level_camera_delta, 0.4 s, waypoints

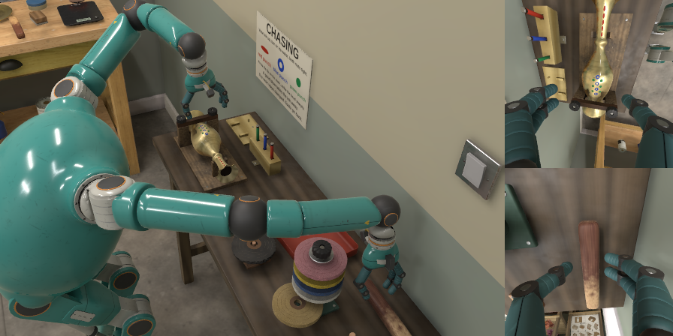R 314 1038 776, 8 98 -16, 93 -1 38, 46, tips 0 -32 145, 12 31 146, -12 31 147. L -131 882 1328, 11 97 20, -89 18 -41, 94, tips 0 58 146, 12 -53 147, -12 -53 147. Base. Camera 1092, 1 64 76, 100 -1 0

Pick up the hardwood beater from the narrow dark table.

R503532496500500500499t500500500i500501500m500501500 L566494451519441464473t500488500i500519488m500518488 B500501500
